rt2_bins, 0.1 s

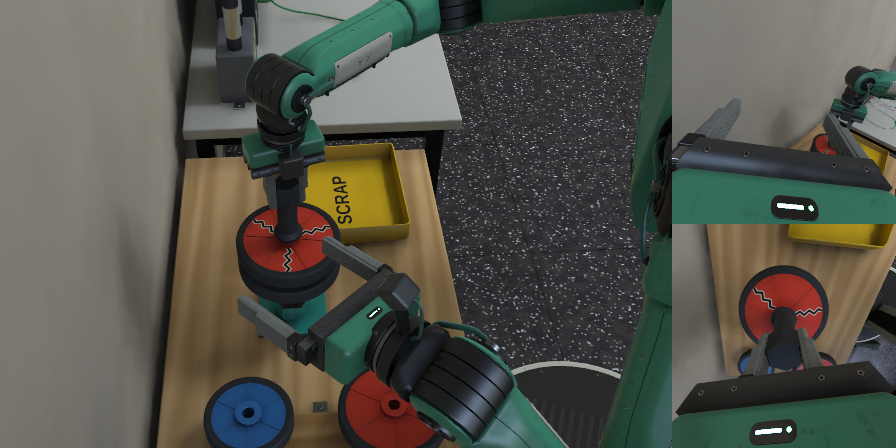R 615 138 284, 1 -1 -100, -76 -65 0, 35. L 471 456 511, 92 -39 -7, -39 -91 -10, 110. Camera 266 918 1125, 22 -65 -73, -94 -33 0

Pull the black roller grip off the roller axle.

0 128 128 128 129 128 170 196 128 128 128 128 128 128 0
